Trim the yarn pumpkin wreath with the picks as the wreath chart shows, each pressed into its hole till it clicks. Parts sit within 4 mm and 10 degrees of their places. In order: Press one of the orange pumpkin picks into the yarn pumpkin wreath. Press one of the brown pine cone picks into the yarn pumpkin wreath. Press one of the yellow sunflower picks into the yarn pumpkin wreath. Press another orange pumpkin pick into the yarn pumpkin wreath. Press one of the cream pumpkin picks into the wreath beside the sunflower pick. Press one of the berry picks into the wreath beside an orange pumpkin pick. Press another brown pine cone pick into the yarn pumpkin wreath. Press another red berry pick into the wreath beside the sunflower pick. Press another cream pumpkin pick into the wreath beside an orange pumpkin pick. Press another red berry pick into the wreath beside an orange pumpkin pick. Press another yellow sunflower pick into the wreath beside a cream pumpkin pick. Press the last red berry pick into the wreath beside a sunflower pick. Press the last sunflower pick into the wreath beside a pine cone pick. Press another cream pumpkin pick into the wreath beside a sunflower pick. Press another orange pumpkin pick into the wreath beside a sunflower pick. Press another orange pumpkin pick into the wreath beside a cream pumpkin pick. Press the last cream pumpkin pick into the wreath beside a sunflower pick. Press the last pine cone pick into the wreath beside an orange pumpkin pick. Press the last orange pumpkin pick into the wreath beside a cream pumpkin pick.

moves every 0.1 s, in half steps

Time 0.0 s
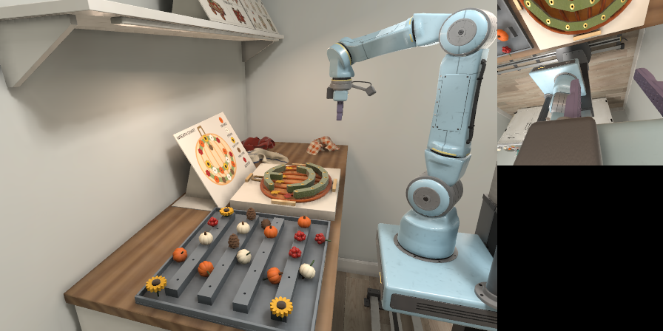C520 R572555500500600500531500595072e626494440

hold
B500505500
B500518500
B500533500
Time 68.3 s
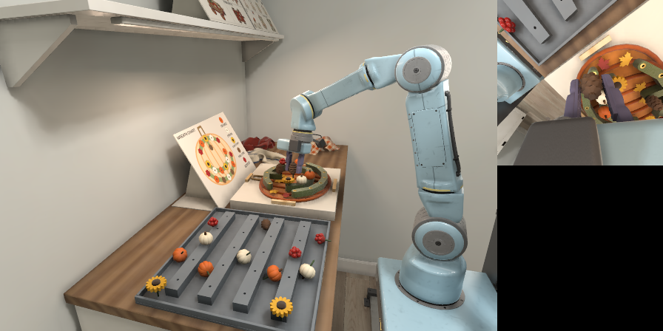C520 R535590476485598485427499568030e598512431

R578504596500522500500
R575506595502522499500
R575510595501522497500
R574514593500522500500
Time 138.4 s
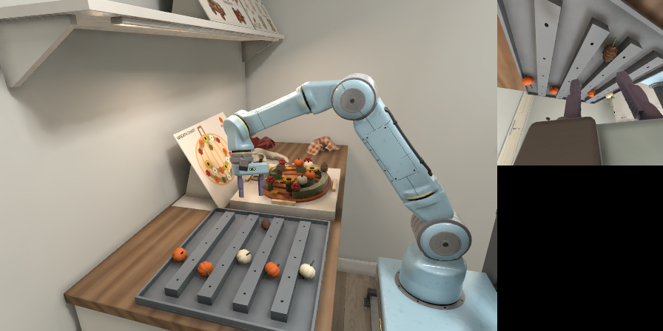C520 R490600448503594467594509534050e562527435

R477516366476442492500
R480520372478442491500
R483524377479442488500
R486528393482446486500
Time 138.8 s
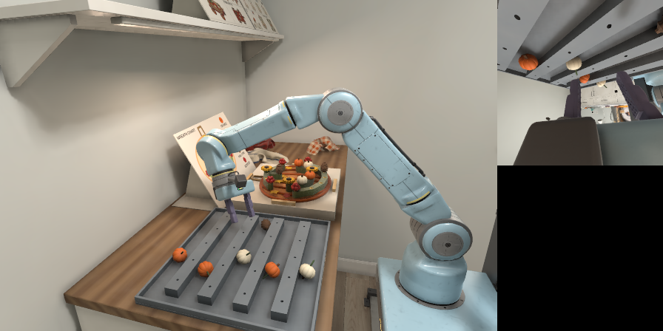C520 R487604423525588459574510566050e551534431

R490530416485452487500
R495532440488460488500
R497534457492468488500
R498522479497482493500
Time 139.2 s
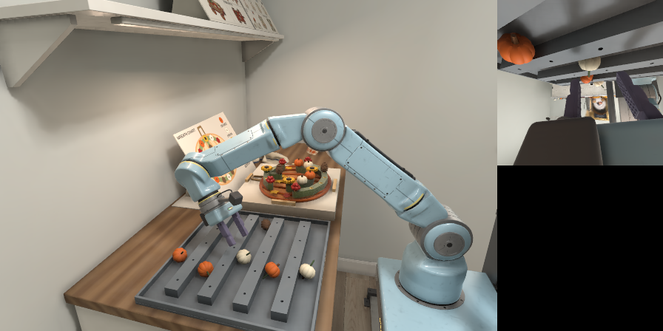C520 R486611409545581463551511585050e540544428

hold
R501500502498500501500
hold
R502504499500498500494
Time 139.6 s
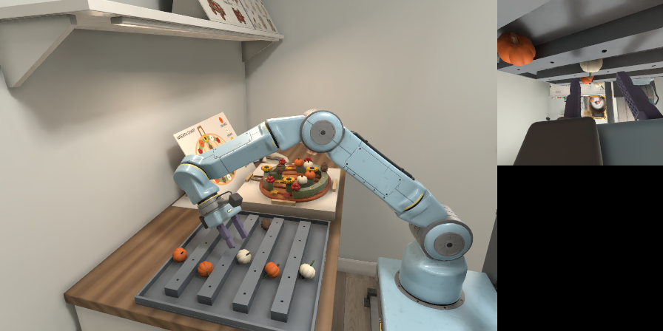C520 R486612408547580463549511587049e539545428

R510520493500494500500
R517538485500490500500
R517542485
R514536489
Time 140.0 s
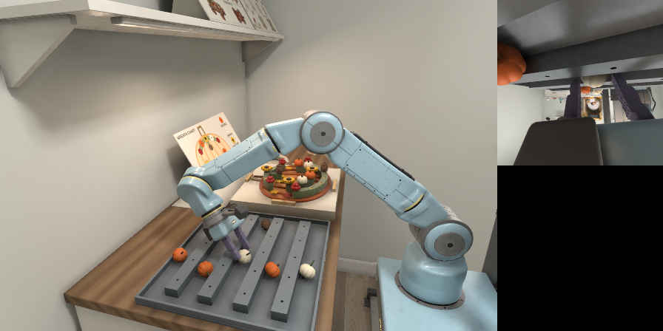C520 R489619405549580465544511589044e539546427

R511524495
R505512497
R502504499
hold
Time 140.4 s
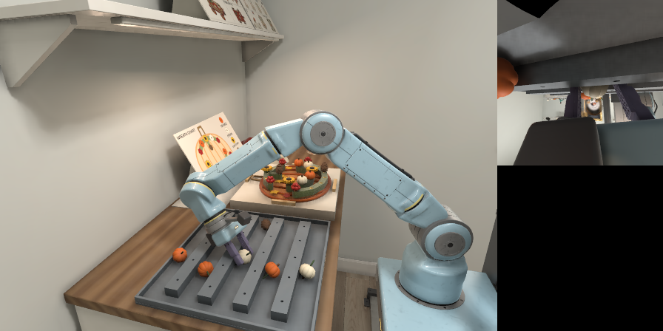C520 R490622404549580465545511589044e539546426

R500500500
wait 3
R500500500500500500460
R500500500500500500460
R500500500500500500460
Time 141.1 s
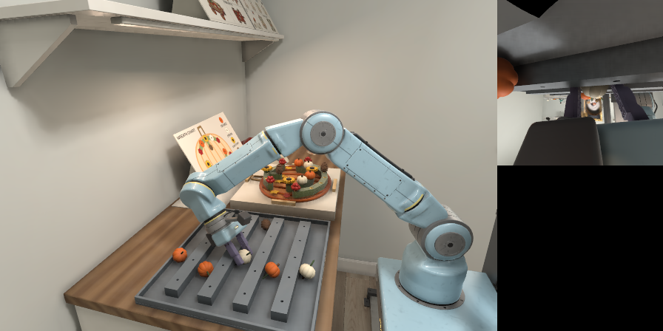C520 R490622404549580465545511589038e539546426

R500500500500500500490
R500500500500500500490
R500500500500500500490
hold
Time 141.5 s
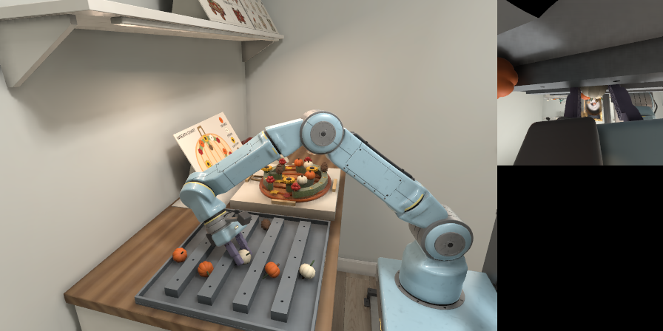C520 R490622404549580465545511589036e539546426

hold
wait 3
R500474500
R501450502501502502500
R503454507511516517500
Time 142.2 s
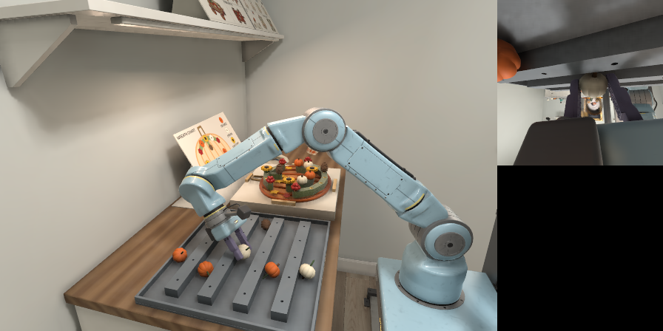C520 R490618404548580465545511589036e541543426

R506470513519532531500
R513480518527540538500
R514490524534544537500
R515494526537544535500
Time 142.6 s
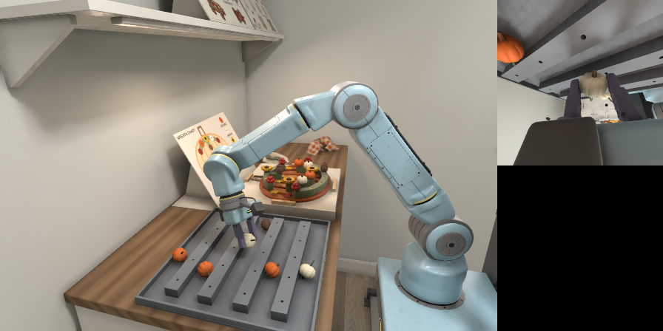C520 R492612408521593471563510577036e558528421

R516496528540544532500
R518498529543544528500
R519500531544544523500
R519500531545544520500
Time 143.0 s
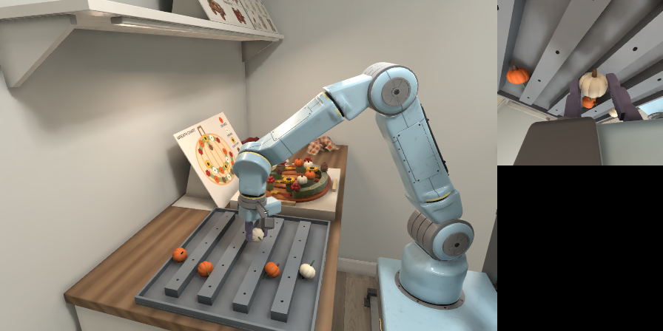C520 R496612415491600503585507552036e572520412

R518502529545544516500
R520504528547546510500
R518506529548546508500
R518508527551546504500
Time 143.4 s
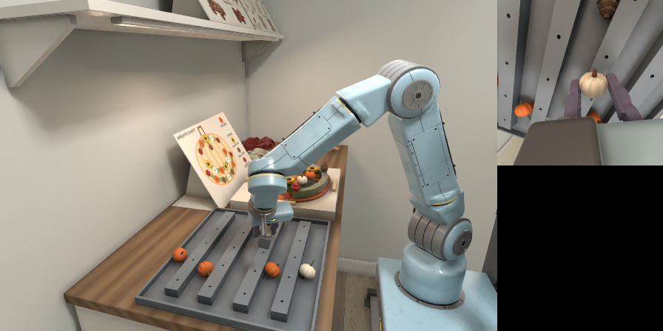C520 R501612421488591539598503522036e574520400

R517510525549546501500
R508516516537534498500
R503518507521518498500
R502514504
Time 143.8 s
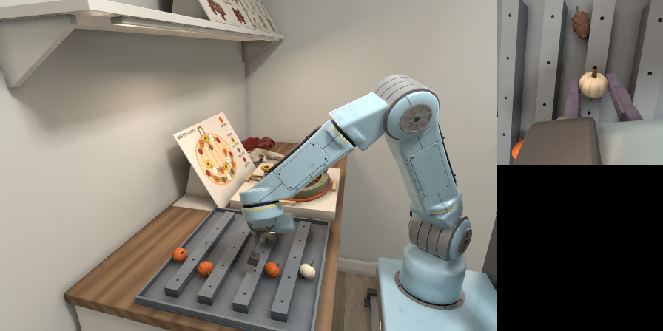C520 R503616425501577563600500497036e567527388

hold
hold
hold
R500500500500500500510
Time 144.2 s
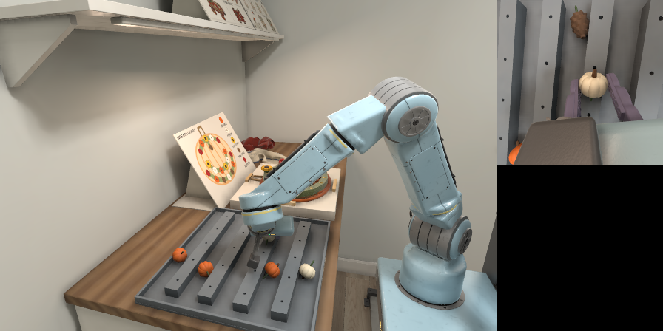C520 R503616425502577564600500497036e567527388

R500500500500500500508
hold
hold
hold
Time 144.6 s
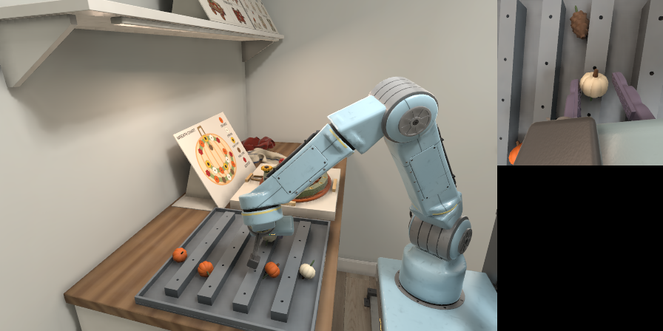C520 R503616425502577564600501497044e567527388

R498500501
R496500500497500499500
R496502500476504501500
R500502500453510503500
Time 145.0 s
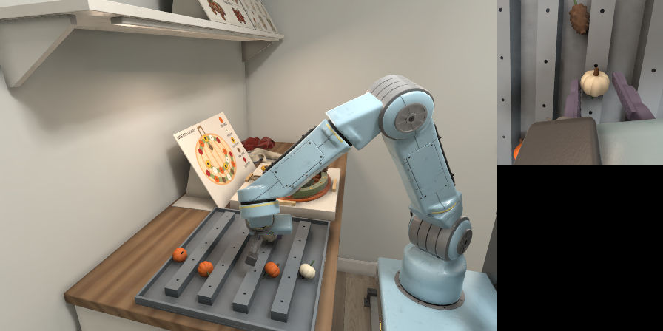C520 R502617425503584554600500494044e566527391

R501502502440512505500
R499502498438512506500
R499502498439512507500
R499500498438512510500
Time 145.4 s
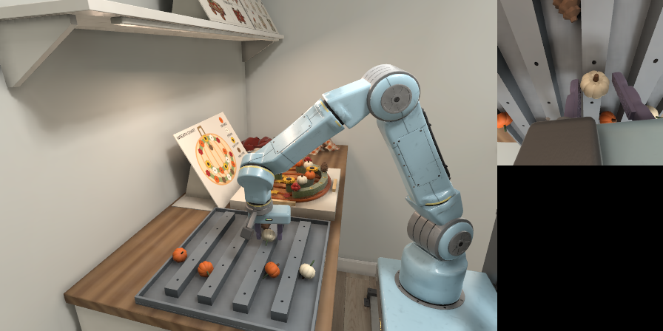C520 R503617424502599512599500485044e569522407

R499500498436514511500
R499498498437514513500
R499498498438512515500
R502498499440512514500
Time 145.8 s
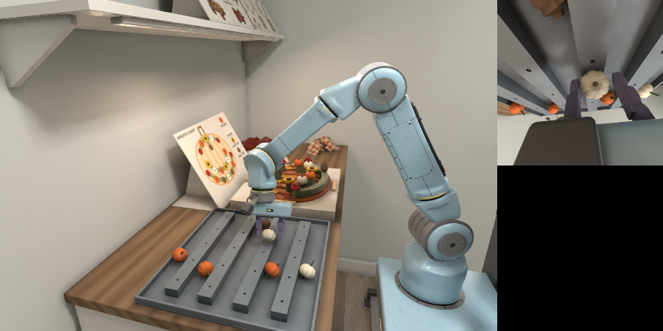C520 R503617424492594467597499476044e570521421

R502498499439512516500
R499498498442512517500
R499498498461508512500
R500498500
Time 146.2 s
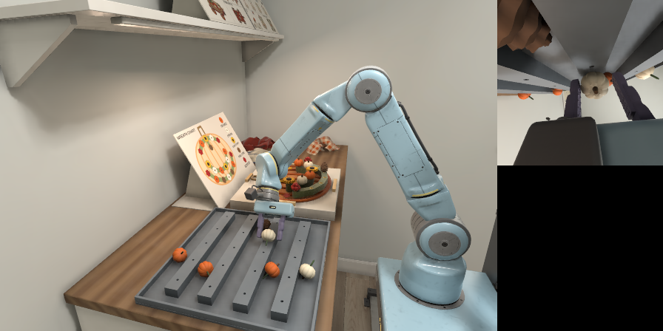C520 R503617424481577439595499469044e569523433

hold
hold
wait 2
R500500500500502500460
R500500500500502500460
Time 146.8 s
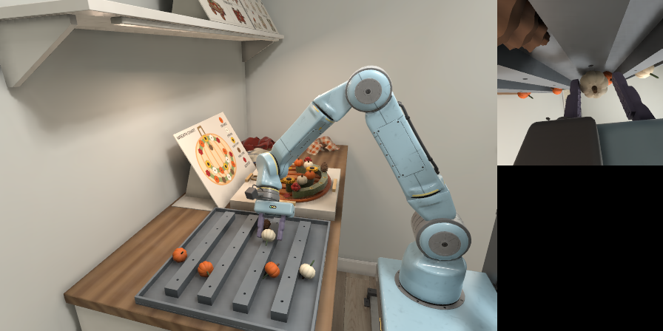C520 R503616424481577439595499469044e569523434

R500500500500500500460
hold
hold
hold
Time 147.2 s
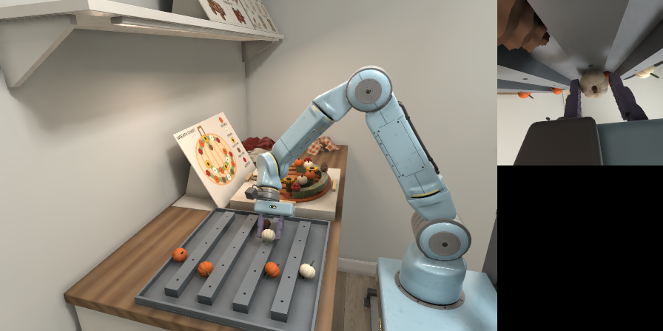C520 R503616424481577439595499469035e569523434

R500500500500500500465
hold
hold
hold
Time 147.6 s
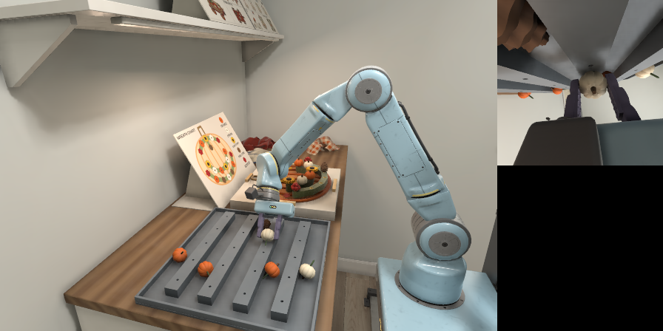C520 R503616424481577439595499469034e569523434

hold
hold
hold
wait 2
R500474504
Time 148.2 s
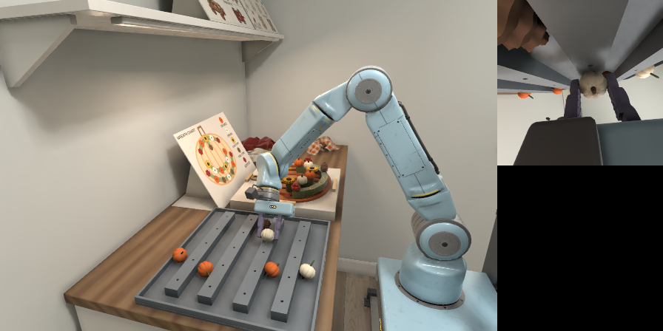C520 R503616424481577439595499469034e569523434

R502446513504502500500
R505430538513508496500
R507430565522510491500
R511438597528512489500
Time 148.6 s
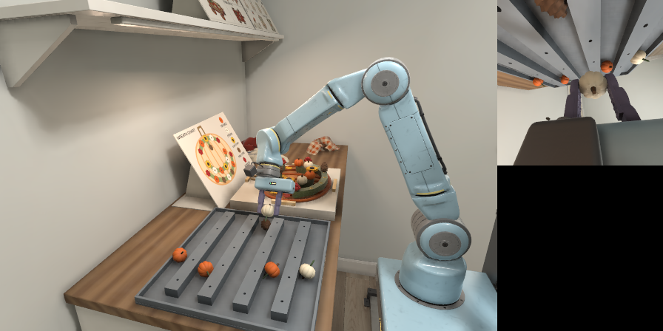C520 R504601435481584450593499463034e577518431

R515450617531514487500
R516462628529514486500
R516472630529514486500
R516480634529514486500
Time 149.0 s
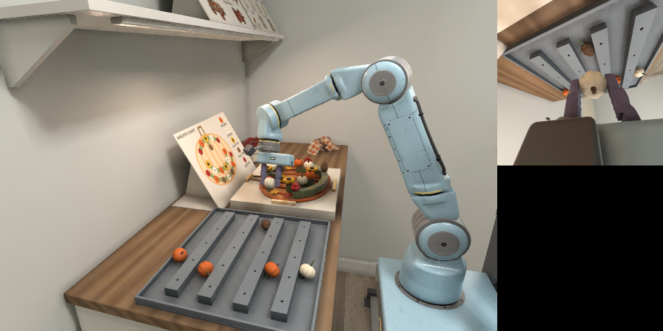C520 R507593463486595471588499453034e579518433

R516484634528512484500
R517490636528512484500
R517494636528514484500
R519500635525514483500
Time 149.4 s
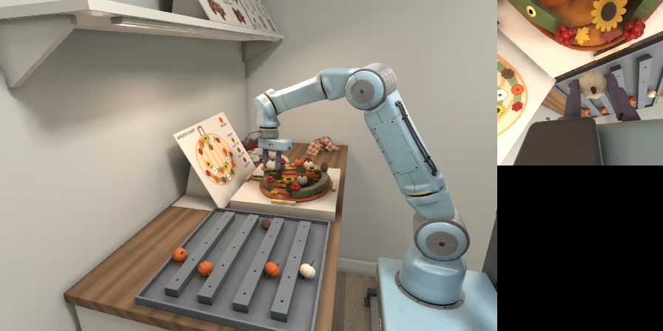C520 R511590489494599490584500446034e572522440

R516506634525512483500
R516510634526512481500
R518512633528512480500
R517520627526512481500
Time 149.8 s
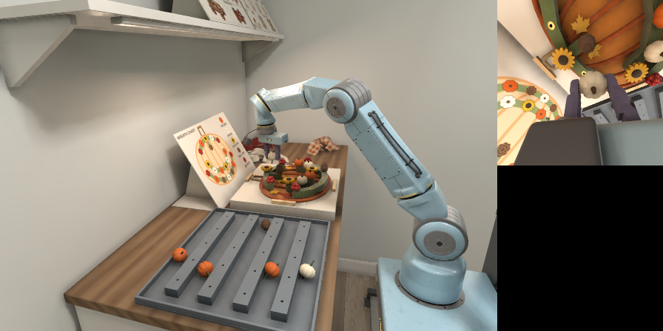C520 R515592522510599511578500437034e562532451

R515524613524512481500
R511530592521512483500
R508534572519510484500
R506538548514506487500
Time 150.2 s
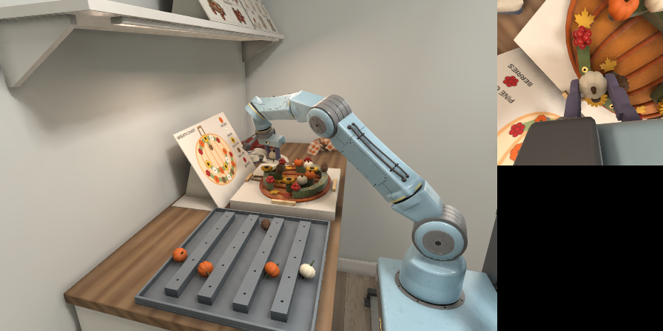C520 R517598540523594524572500431034e554544461

R503538525509504491500
R503524510
hold
hold
hold
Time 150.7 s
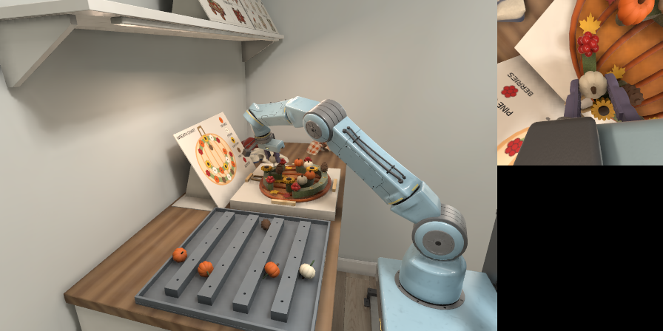C520 R517602542526593526571500430034e551547462

R496504500
R494508501
R496510500
R499510498
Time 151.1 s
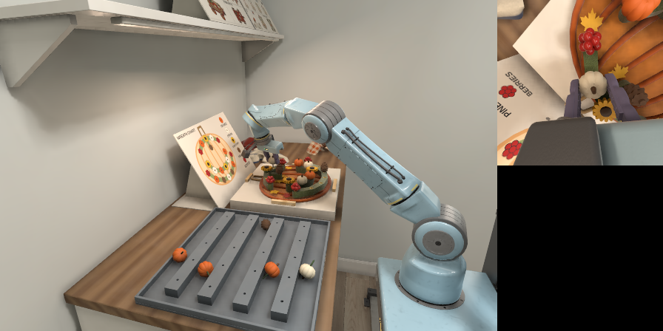C520 R517604542526593526571500430034e550548463

R499510498
R500512500
hold
hold
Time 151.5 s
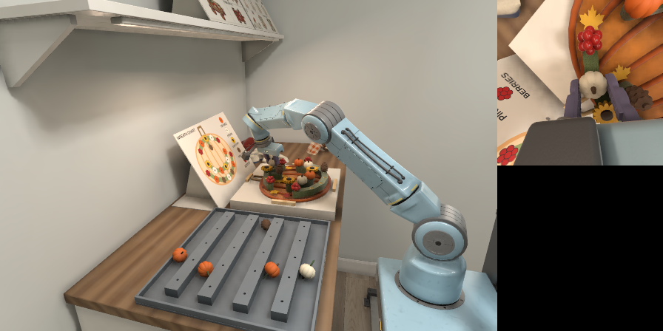C520 R517606542526593526571500430034e550548463

hold
R500512500
R500524500
R500524500
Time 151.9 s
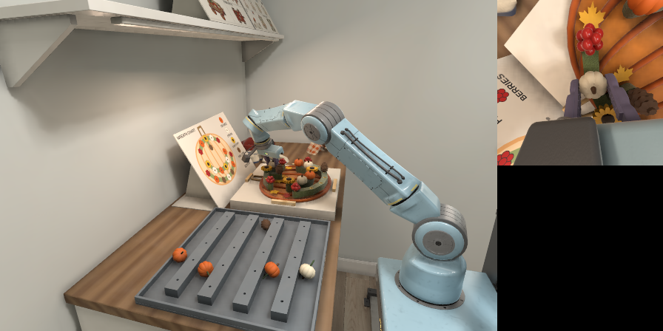C520 R517608542526593526571500430034e550549463

R500522500
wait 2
R500508500
R500496500
R500494500
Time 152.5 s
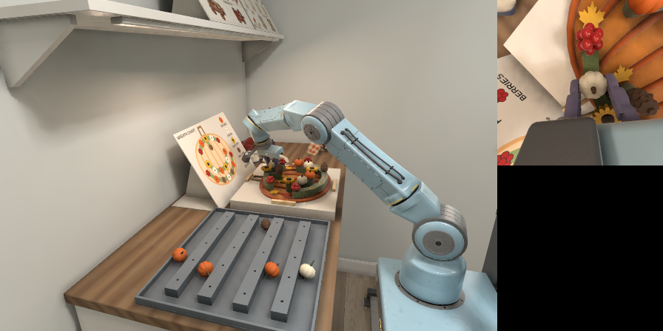C520 R517608542526593526571500430034e550549463

hold
hold
hold
R500496500502500499510
R500496500502500499509
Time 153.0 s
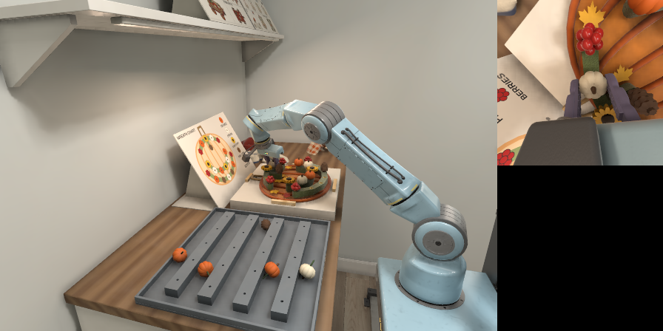C520 R517608542525593526571501430035e550548462

R500498500
hold
R499488498498498501500
R496464497498494501500
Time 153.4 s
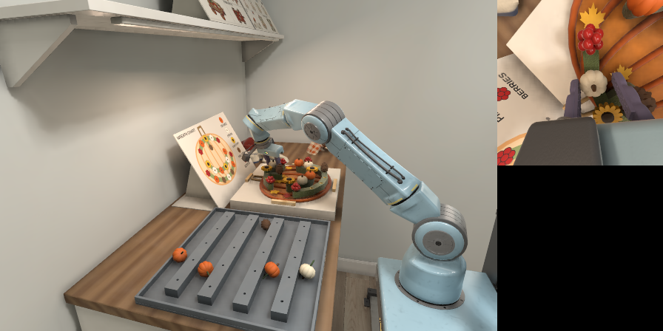C520 R517606542525593526572500430043e550548462

R496454487497478504500
R491464469493454508500
R491474453489438510500
R491480444486432509500
